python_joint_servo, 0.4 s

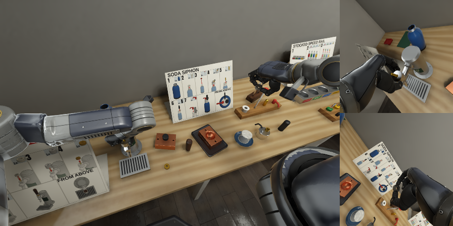R joints 106 85 -71 109 89 -58 -17, 421 -458 376, 27 -20 -94, 94 27 21, 9, tips 17 29 106, 18 62 108, 6 45 64, -10 42 58, -22 41 52. L joints 8 86 -99 94 61 -110 140, 451 54 215, 1 0 -100, -57 -82 0, 31, tips 13 -23 124, 24 -68 126, 6 -69 125, -10 -43 56, -22 -42 51. Torso joints 668. Base. Head -17 49. Camera 107 -25 726, 63 -20 -75, -30 -95 0
right.servo_j([1.859, 1.477, -1.246, 1.909, 1.555, -1.012, -0.305])
right.gripper.move(0.009)
right.move_thumb(0.017, 0.029, 0.106)
right.move_index(0.018, 0.062, 0.108)
right.move_middle(0.006, 0.045, 0.064)
right.move_ring(-0.010, 0.042, 0.058)
right.move_little(-0.022, 0.041, 0.052)
left.servo_j([0.134, 1.495, -1.736, 1.639, 1.070, -1.914, 2.441])
left.gripper.move(0.031)
left.move_thumb(0.013, -0.023, 0.124)
left.move_index(0.024, -0.068, 0.126)
left.move_middle(0.006, -0.069, 0.125)
left.move_ring(-0.010, -0.043, 0.056)
left.move_little(-0.022, -0.042, 0.051)
torso.move(0.668)
base.move(0.000, 0.000, 0.000)
head.move(-0.302, 0.849)

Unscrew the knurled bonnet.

right.servo_j([1.859, 1.483, -1.239, 1.909, 1.561, -1.016, -0.303])
right.gripper.move(0.005)
right.move_thumb(0.017, 0.031, 0.105)
right.move_index(0.019, 0.057, 0.106)
right.move_little(-0.021, 0.041, 0.052)
left.servo_j([0.143, 1.542, -1.774, 1.672, 1.093, -1.861, 2.410])
left.gripper.move(0.041)
left.move_thumb(0.014, -0.018, 0.124)
left.move_index(0.024, -0.075, 0.125)
left.move_middle(0.006, -0.074, 0.125)
left.move_ring(-0.010, -0.040, 0.059)
left.move_little(-0.021, -0.040, 0.056)
torso.move(0.665)
head.move(-0.299, 0.848)
